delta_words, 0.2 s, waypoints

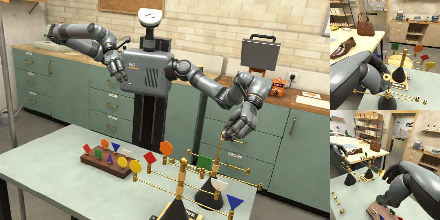R -148 270 1063, 48 85 -19, -5 -19 -98, 46, tips 17 16 123, 26 78 124, 6 78 124, -13 40 67. L 247 363 794, -60 80 -4, -6 0 100, 15, tips 16 -28 123, 25 -60 125, 6 -59 124, -13 -42 57. Camera 645, 3 35 94, 100 -10 0

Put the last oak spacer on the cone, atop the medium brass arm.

R right 0 open 1t500499500i500500500m500500500r500500499 L left 12 down 7 near 1 tipaway 1 tipright 1 close 14t501490497i499507498m500504498r500500500
